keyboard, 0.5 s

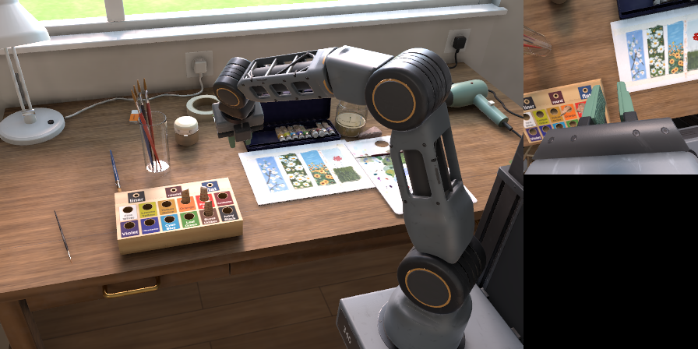R -34 630 958, 0 90 43, 97 -11 24, 22. Base. Camera 794, 2 61 79, 100 -3 0

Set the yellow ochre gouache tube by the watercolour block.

> d48 f13 w117 k3 e1 l3
